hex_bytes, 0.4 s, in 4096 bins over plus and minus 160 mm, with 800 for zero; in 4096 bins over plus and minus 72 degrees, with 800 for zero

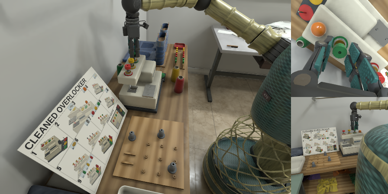R -62 371 782, 0 100 0, 20 0 -98, 36. Base. Camera 617, 0 66 75, 100 0 0

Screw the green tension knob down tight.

8018007FF8007FF7FBCF2800800800
